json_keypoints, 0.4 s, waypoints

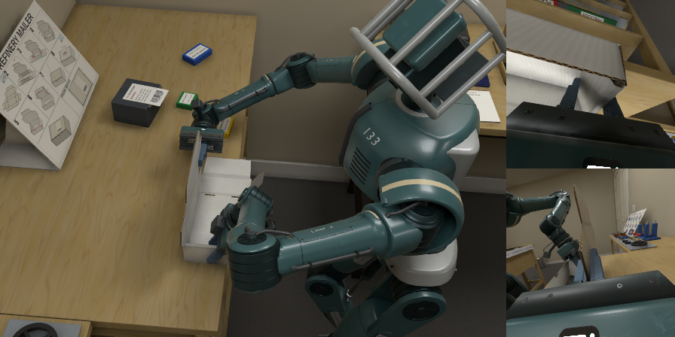R 492 -91 1001, -3 98 19, 100 2 5, 3. L 434 97 892, 45 -2 -89, -3 100 -3, 38. Base. Camera 319 939 2050, 2 -70 -72, -100 -7 3
{"right": {"points": [496.2, -208.4, 978.4, 480.9, -90.8, 1000.3, 503.6, -90.3, 1001.6]}, "left": {"points": [379.9, 99.0, 998.8, 433.2, 126.3, 890.7, 434.6, 67.9, 892.5]}, "base": [0.0, 0.0, 0.000]}

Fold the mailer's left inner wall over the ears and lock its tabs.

{"right": {"points": [495.7, -207.4, 969.2, 480.0, -90.0, 990.6, 500.6, -89.1, 991.4]}, "left": {"points": [379.7, 98.8, 986.9, 449.2, 125.4, 890.2, 450.5, 81.7, 889.0]}}
